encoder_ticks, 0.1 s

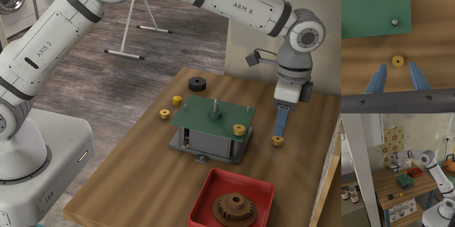R joints -18 38 75 0 68 22, 656 196 915, -1 -1 -100, 7 100 -1, 42. Torso joints 385. Base. Camera 641 -534 1412, -27 78 -56, 95 33 0
1841,2476,2905,2047,2820,2298,42,385,0,0,2048

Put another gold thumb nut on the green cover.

1842,2478,2912,2050,2809,2285,42,385,0,0,2048
